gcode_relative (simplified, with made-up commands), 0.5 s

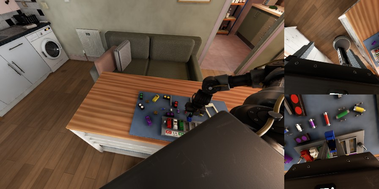R 274 -503 86, 0 0 -100, -64 -76 0, 25. L 463 432 568, 0 0 -100, 0 -100 0, 110. Base. Head -29 50. Camera 118 -37 742, 57 -31 -76, -48 -88 0

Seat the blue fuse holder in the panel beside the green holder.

T1 G91 G1 X-36.8 Y36.5 Z-3.3 A-0.3 B0.0 C1.5 S0.1
